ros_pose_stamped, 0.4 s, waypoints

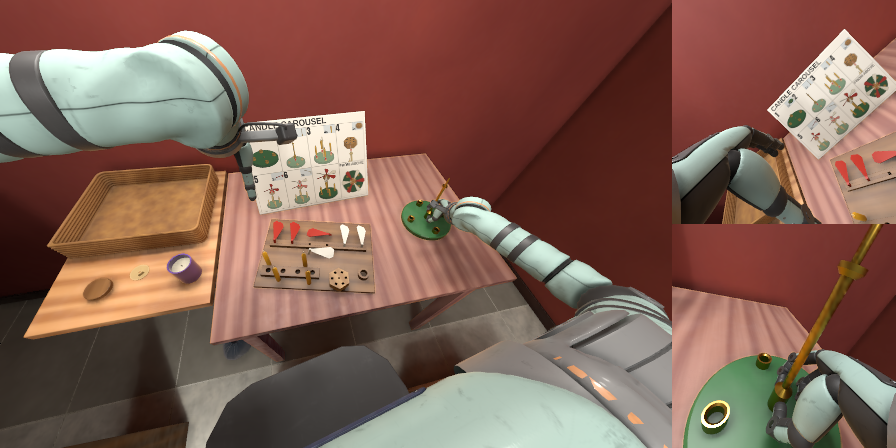R 463 -514 28, 32 26 -91, 61 -79 -1, 5, tips 13 26 89, 23 50 92, 6 36 54. L 467 -2 335, 0 0 -100, -100 0 0, 81, tips 13 10 103, 18 -89 104, 3 -90 105. Camera 129 -30 605, 55 -24 -80, -35 -94 4
right_pose: {position: {x: 0.4628, y: -0.5142, z: 0.0284}, orientation: {x: -0.927, y: -0.313, z: -0.195, w: 0.072}}
right_gripper: {position: 0.0048}
right_thumb: {thumb_x: 0.0125, thumb_y: 0.0260, thumb_z: 0.0893}
right_index: {index_x: 0.0234, index_y: 0.0505, index_z: 0.0923}
right_middle: {middle_x: 0.0056, middle_y: 0.0364, middle_z: 0.0543}
left_pose: {position: {x: 0.4670, y: -0.0020, z: 0.3350}, orientation: {x: 0.707, y: -0.707, z: -0.001, w: 0.000}}
left_gripper: {position: 0.0806}
left_thumb: {thumb_x: 0.0127, thumb_y: 0.0103, thumb_z: 0.1033}
left_index: {index_x: 0.0178, index_y: -0.0890, index_z: 0.1043}
left_middle: {middle_x: 0.0034, middle_y: -0.0895, middle_z: 0.1052}

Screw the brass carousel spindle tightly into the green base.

right_pose: {position: {x: 0.4628, y: -0.5183, z: 0.0279}, orientation: {x: -0.977, y: 0.054, z: -0.205, w: -0.010}}
right_gripper: {position: 0.0000}
right_thumb: {thumb_x: 0.0167, thumb_y: 0.0368, thumb_z: 0.0852}
right_index: {index_x: 0.0185, index_y: 0.0371, index_z: 0.0833}
right_middle: {middle_x: 0.0056, middle_y: 0.0374, middle_z: 0.0526}
left_pose: {position: {x: 0.4677, y: -0.0021, z: 0.3348}, orientation: {x: 0.707, y: -0.707, z: -0.001, w: 0.000}}
